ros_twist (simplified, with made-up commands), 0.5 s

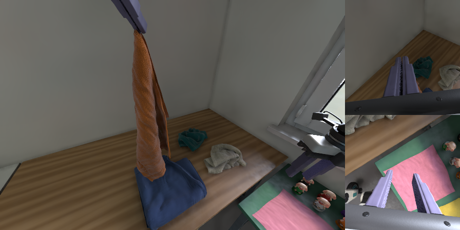R 434 -420 992, 9 3 -100, -12 -99 -4, 43. L 490 113 1422, 81 -14 -57, -17 -98 0, 2. Base. Head 5 32. Camera 159 7 1386, 84 8 -53, 9 -100 0

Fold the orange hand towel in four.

right_twist: {linear: {x: 0.000, y: 0.000, z: 0.000}, angular: {x: 0.00, y: 0.00, z: 0.00}}
right_gripper: {position: 0.043}
left_twist: {linear: {x: 0.000, y: 0.000, z: 0.000}, angular: {x: 0.00, y: 0.00, z: 0.00}}
left_gripper: {position: 0.000}
cmd_vel: {linear: {x: -0.042, y: 0.000}, angular: {z: -0.001}}
head: {pan: 0.00, tilt: 0.00}
